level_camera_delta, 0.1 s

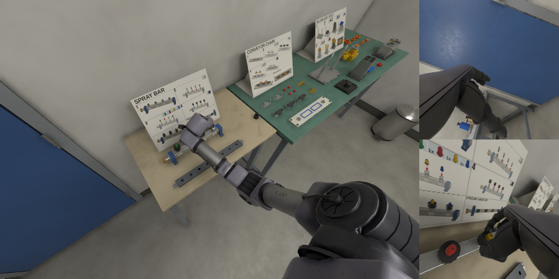R -40 713 527, 1 100 0, 17 0 98, 19, tips 15 23 124, 22 69 126, 5 45 63, -12 43 56, -28 40 51. L -501 725 -164, -66 72 -18, 66 45 -61, 96, tips 15 12 123, 26 -105 124, 5 -106 125, -16 -106 122, -40 -102 103. Base. Head -53 56. Camera 1655, 0 83 56, 100 0 0

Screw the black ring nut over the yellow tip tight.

R500500501500447501500t500499500i500500500m500499506r500499505l500499504 L500500500500500500500 B500500500
